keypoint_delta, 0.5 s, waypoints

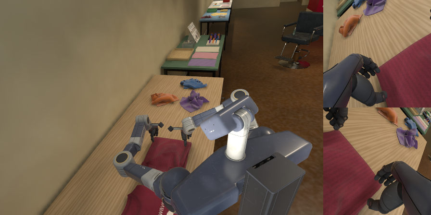R 69 894 983, 0 100 -5, -4 5 100, 46, tips 15 16 124, 21 78 125, 4 78 125, -13 78 122, -27 80 109. L -126 893 1039, -1 100 -5, -27 -5 -96, 47, tips 15 -16 124, 21 -78 125, 4 -78 125, -13 -78 121, -28 -80 109. Base. Camera 1801, -5 54 84, 100 9 0

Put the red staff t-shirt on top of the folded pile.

R515546559498490471504505478t500500500i500501500m500499500l500500500 L518546557493491476492505475t500501500i500499500m500500500r499500500l500501500 B500500500
